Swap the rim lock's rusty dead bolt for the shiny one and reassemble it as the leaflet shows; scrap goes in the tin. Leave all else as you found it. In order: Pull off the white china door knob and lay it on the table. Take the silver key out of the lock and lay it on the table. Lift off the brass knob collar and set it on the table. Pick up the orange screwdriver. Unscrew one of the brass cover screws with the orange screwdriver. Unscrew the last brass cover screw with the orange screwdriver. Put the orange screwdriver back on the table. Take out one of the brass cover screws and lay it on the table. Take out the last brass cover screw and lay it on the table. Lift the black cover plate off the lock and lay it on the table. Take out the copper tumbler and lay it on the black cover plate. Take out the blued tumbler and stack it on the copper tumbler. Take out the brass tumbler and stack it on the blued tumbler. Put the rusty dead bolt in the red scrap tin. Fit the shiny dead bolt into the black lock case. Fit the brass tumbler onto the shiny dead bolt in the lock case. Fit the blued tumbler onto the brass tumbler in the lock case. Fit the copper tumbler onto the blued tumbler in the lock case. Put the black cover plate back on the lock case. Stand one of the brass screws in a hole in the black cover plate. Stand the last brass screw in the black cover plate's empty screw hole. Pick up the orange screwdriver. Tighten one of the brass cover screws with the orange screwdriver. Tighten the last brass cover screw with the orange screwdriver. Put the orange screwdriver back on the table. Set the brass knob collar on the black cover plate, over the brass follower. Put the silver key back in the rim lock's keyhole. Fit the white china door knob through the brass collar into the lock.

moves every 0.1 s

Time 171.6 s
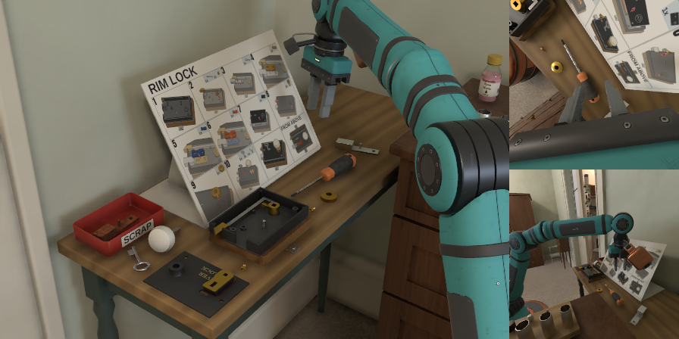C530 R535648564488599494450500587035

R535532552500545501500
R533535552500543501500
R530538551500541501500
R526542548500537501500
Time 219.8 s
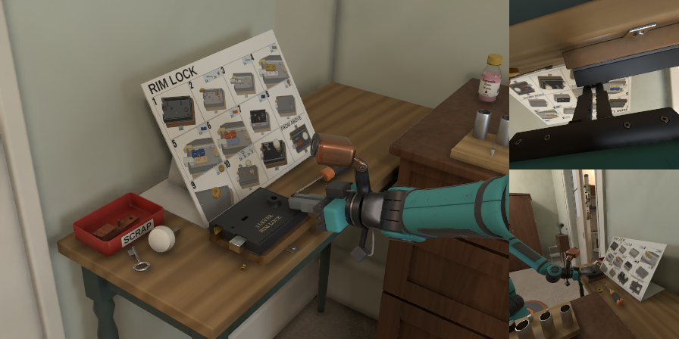C530 R519670510423526558440500420008

hold
hold
R500499499500500500512
hold
hold
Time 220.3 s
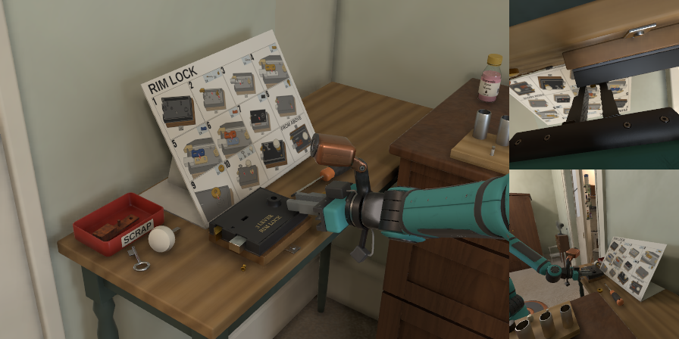C530 R519670510423526558440500420020

hold
R500493499
R500482499
R497473496499497499500
R493470491497490495503
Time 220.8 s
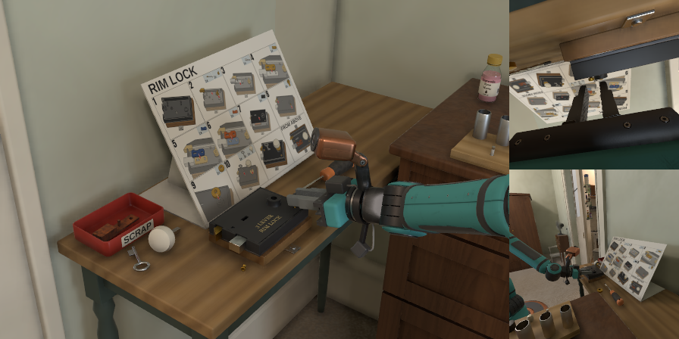C530 R519666510423527557440500420020

R488474484495483491500
R484480479493478487500
R483486475493475485500
R483490474493473484500
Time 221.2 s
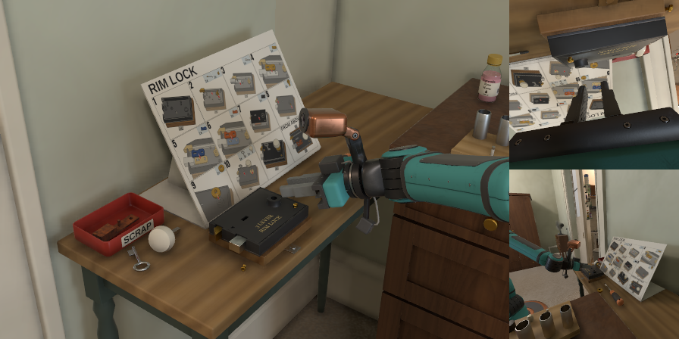C530 R514658504416539538459500409023

R484493474494472483500
R485494474495472482500
R486495474497472482500
R486496474498472482500
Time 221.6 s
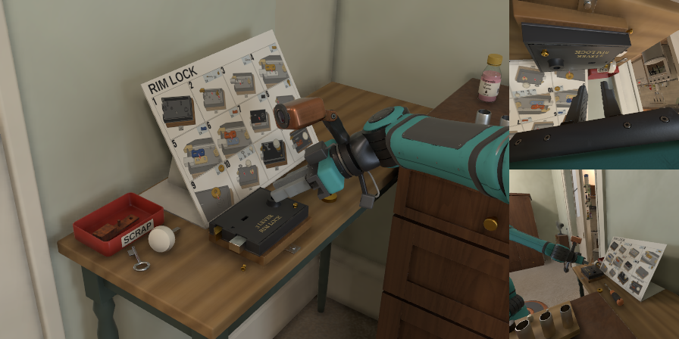C530 R510657497418555513485501401023

R487497475499471482500
R487498475501470481500
R488500476503470481500
R488501476504470482500
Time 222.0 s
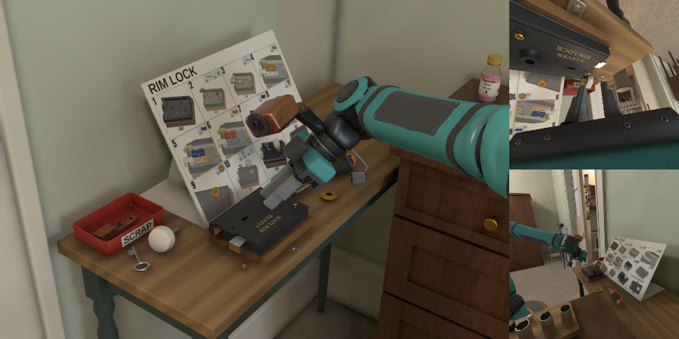C530 R505656488433573486521501402023

R488502477506470482500
R488504478507469482500
R489505479509469482500
R489508479511469483500
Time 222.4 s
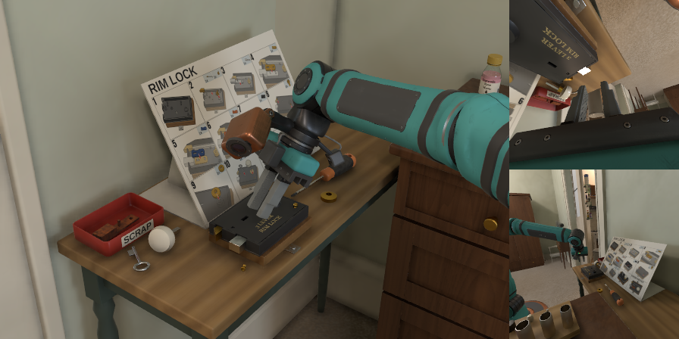C530 R501658481457586474553501415023

R490511481513468484500
R490515483514468485500
R491519486516467486500
R492524488517467488500
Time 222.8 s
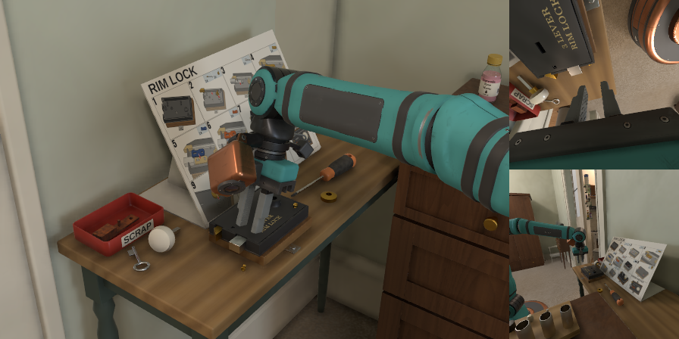C530 R498663476482596478580501439023

R494528491518467489500
R495532494519467491500
R497532497518470493500
R499529499516475495500
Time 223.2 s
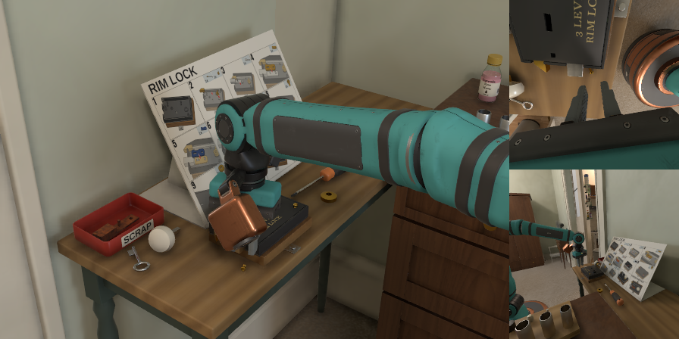C530 R496673473498600495596500473023

R500521500512482497500
R501512500
hold
hold
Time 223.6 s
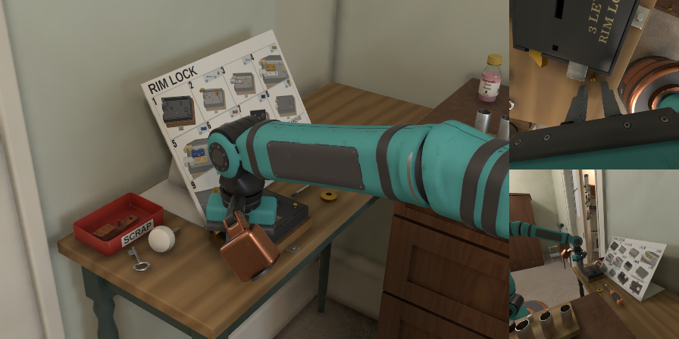C530 R496679473501600505599500488023

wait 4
R501499500
hold
hold
R501504500500502500500
R501509501500504500500
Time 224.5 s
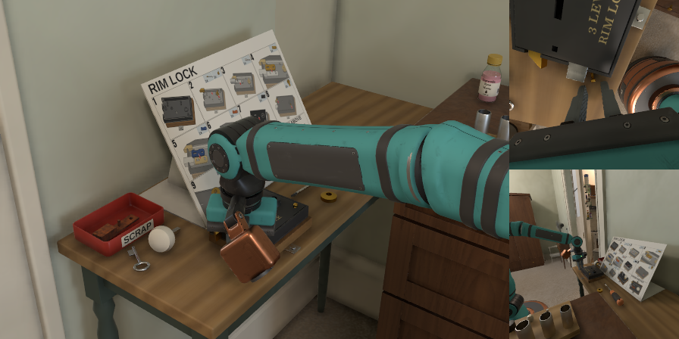C530 R496680474501600505599500487023

R501514501
R501514500
R501510499
R501505499
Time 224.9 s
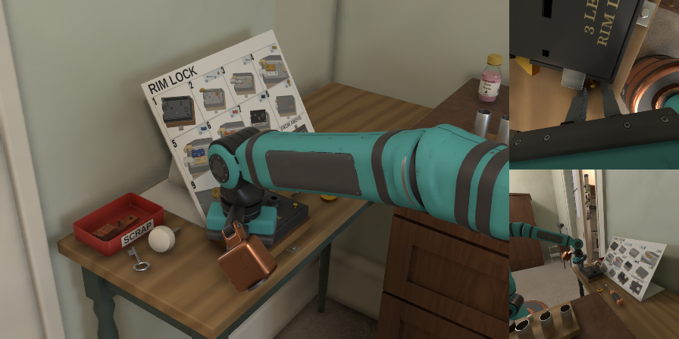C530 R496684474501600505599500485023

hold
hold
R501499499500500501477
hold
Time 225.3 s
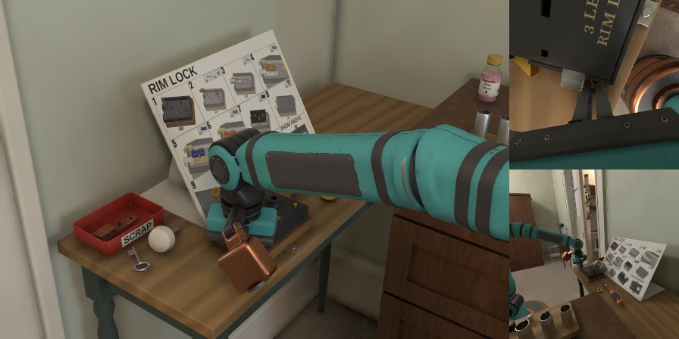C530 R496684474501600505599500485008

hold
R501499500500500500500
hold
hold
R500489499500501500500
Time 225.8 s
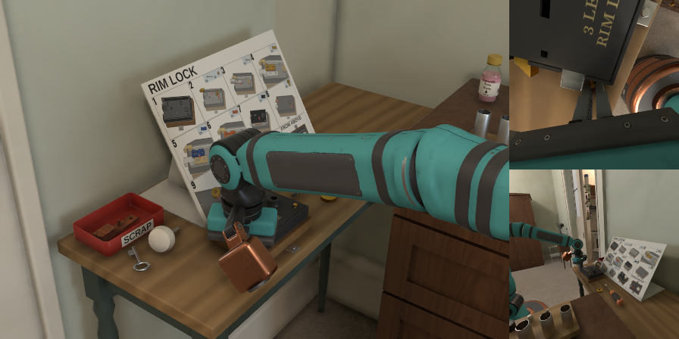C530 R496684474501600505599500485008

R500480499498503500500
R500475497493511502500
R500476496487520504500
R498479496483527506500
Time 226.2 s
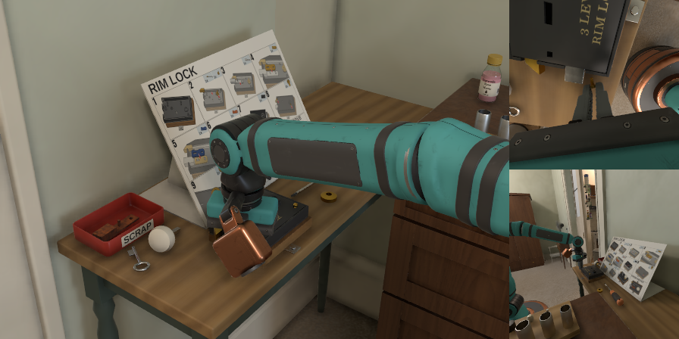C530 R496678473499600499597500475008

R498481497481530508500
R497483498481531510500
R497484498482531511500
R496484499484531513500
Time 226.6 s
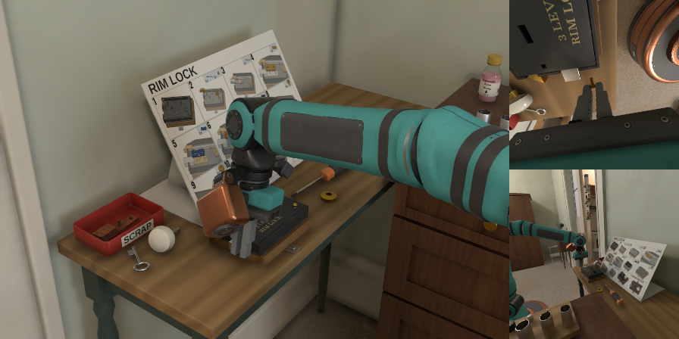C530 R495673473486597480582500443008

R495484501485531514500
R495485503486530515500
R495486505488530516500
R495487506490529517500
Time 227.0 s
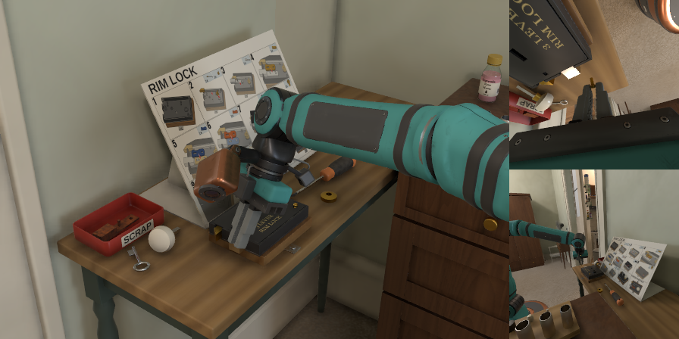C530 R493669473466590473561500421008

R495487507491529518500
R495488509493529518500
R496489511494529518500
R496491513496528518500
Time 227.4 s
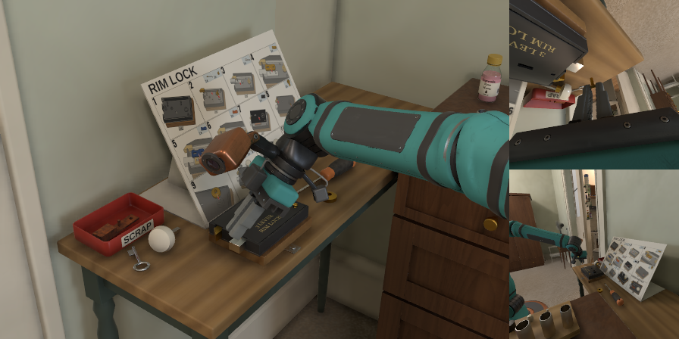C530 R491664476439577481529500404008

R497492514498528518500
R498493515499528518500
R498495515501528518500
R499496516502527518500
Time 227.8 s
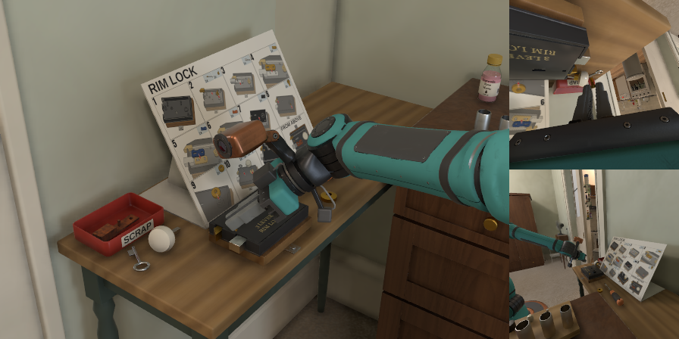C530 R490663481423564498501499400008

R499497516503526517500
R500498516505526517500
R500500516506526516500
R501502516507526516500
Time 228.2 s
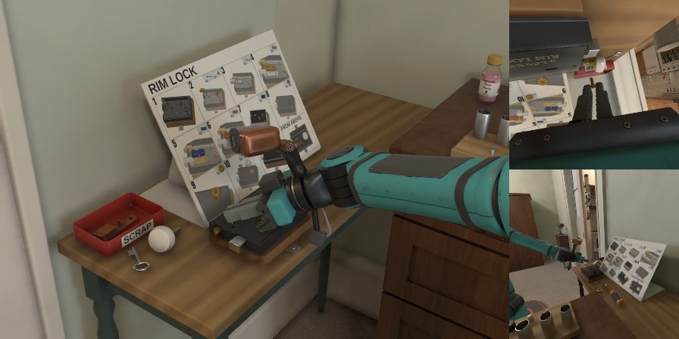C530 R489662487415545528469500405008

R502503516507526515500
R503506514507524513500
R503509510507520510500
R503509506505514506500
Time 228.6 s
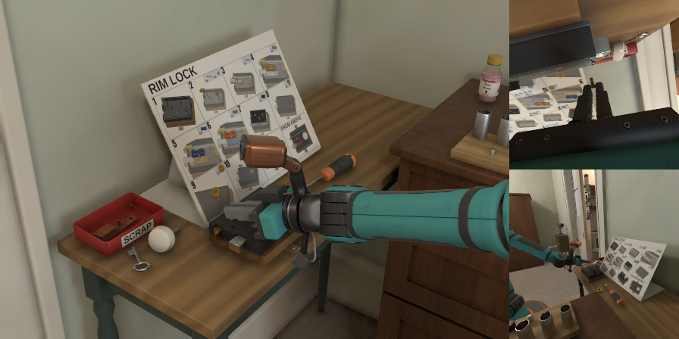C530 R490663492420529553445499417008

hold
hold
R501499500
hold
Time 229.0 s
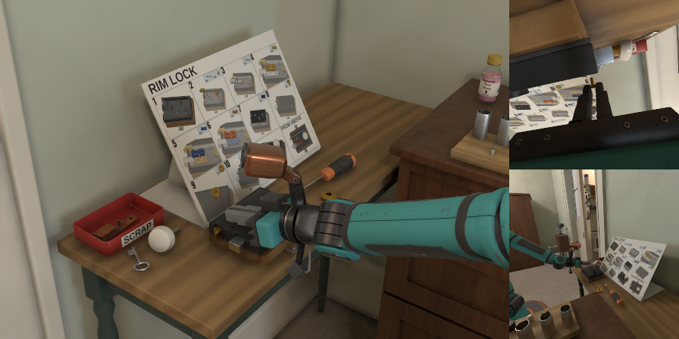C530 R490665493423526558439500420008

hold
R500502499
R500505499
R500508499
R500508499
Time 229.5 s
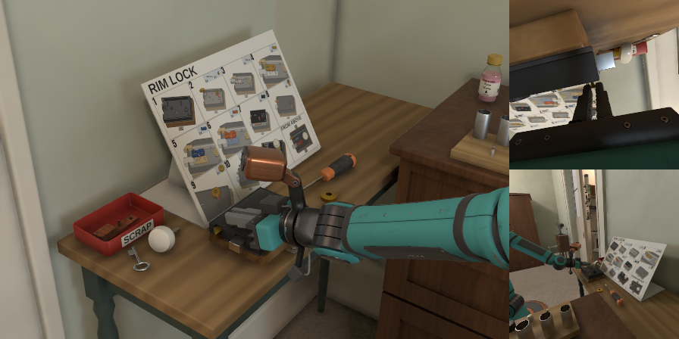C530 R490667493423526558439500420008

hold
R501503499
hold
hold
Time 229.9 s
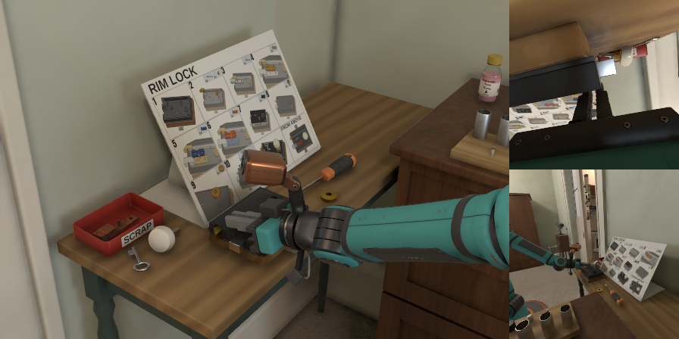C530 R490668493423526558439500420008

hold
R500501499
R500503499
R500504499
hold
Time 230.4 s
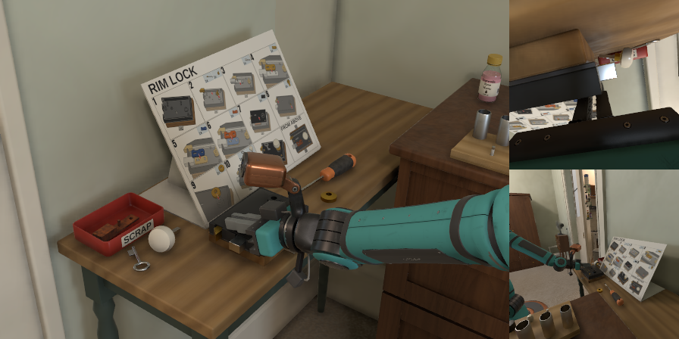C530 R490670493423526558439500420008

hold
hold
hold
R501498499500500500512
hold
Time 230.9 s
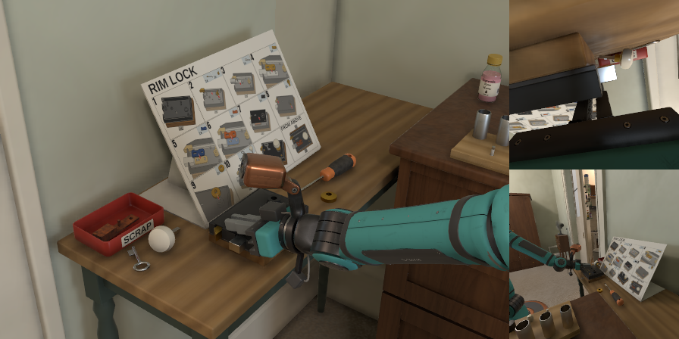C530 R490670493423526558440500420014

hold
hold
R501493500
R501482500
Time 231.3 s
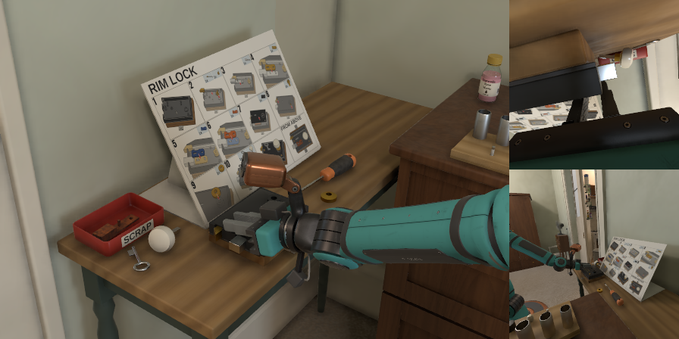C530 R490669493423526558440500420020

R502475501498500498526
R505474504495499494500
R508476509493499490500
R512482514491500488500
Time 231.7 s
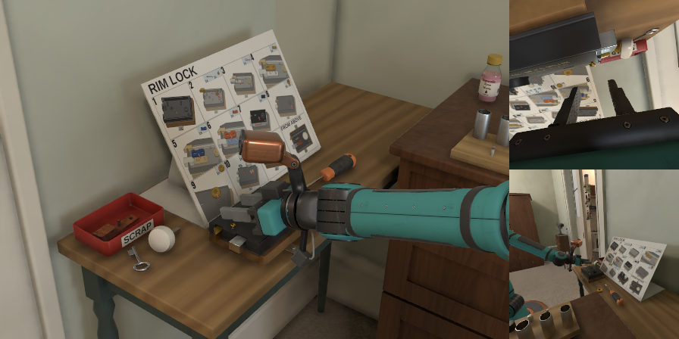C530 R491661494424535556440499420046

R515487517490501486500
R517491519489501486500
R519494521488501484500
R522496523487502483500
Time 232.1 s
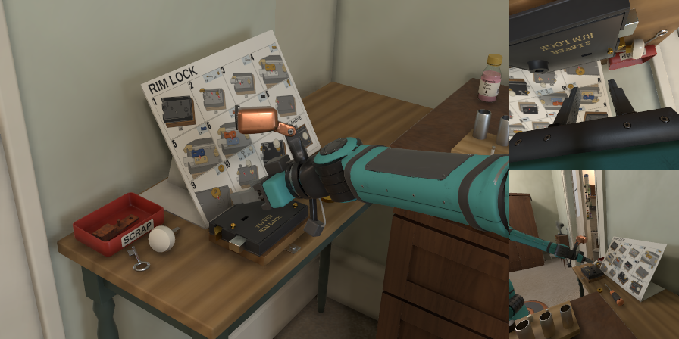C530 R496658501432553551440499420046

R524498525486502481500
R527499528484503479500
R531500530483505478500
R533501533481507477500
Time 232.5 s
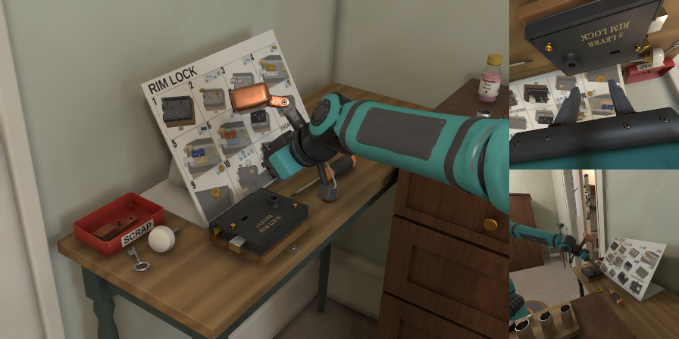C530 R505659510448575541437499422046

R535501534481509477500
R536500536480511478500
R537500538480514479500
R538500539480519481500
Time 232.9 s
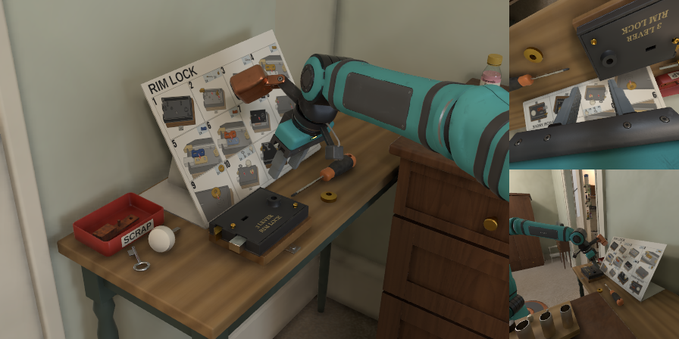C530 R516659522473592527428499431046

R539501541481523483500
R539502542482528487500
R539503543483533490500
R537504543485538493500
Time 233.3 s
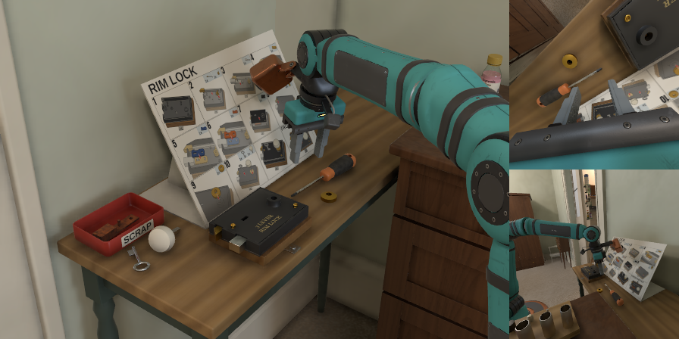C530 R528660536493599512409499458046

R536504543488541495500
R533505542491543497500
R532507541493545499500
R530509540495546500500
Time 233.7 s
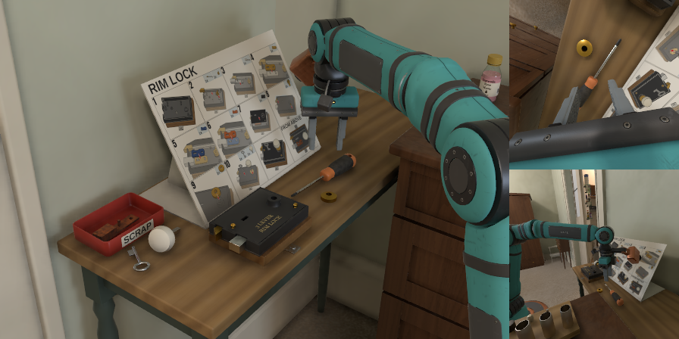C530 R539662551499600502400499506046

R530512540496546500500
R529516539498546500500
R527520535499544500500
R520523527500537500500
